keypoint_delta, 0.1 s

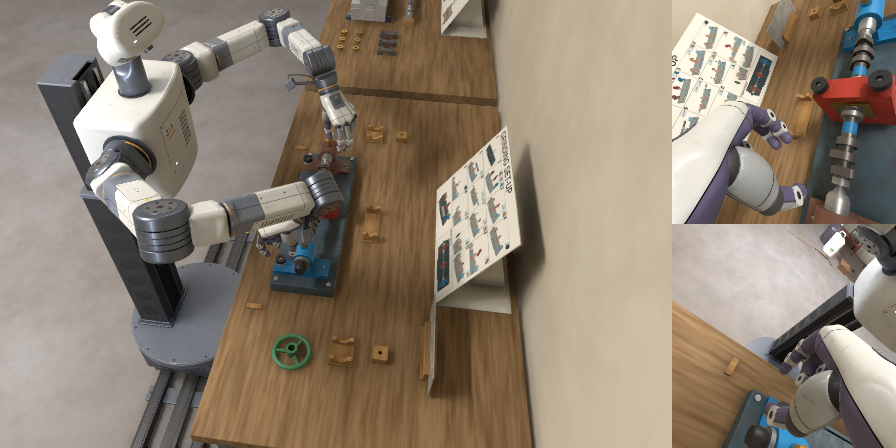R -134 963 791, 0 100 0, -99 0 15, 22, tips 15 21 124, 15 72 125, 6 44 74, -10 40 66, -21 39 60. L -1 953 1188, 0 100 -1, -54 1 84, 47, tips 15 -16 124, 24 -77 125, 6 -79 125, -10 -41 66, -22 -39 59. Base. Camera 1145, 0 74 68, 100 0 0

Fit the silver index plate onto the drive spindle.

R500500500495500500504500499t500500500i500500500m500500500r500500499l501500499 L504518559502500490498500515t500496499i500502500m500503499r500501500l501500500
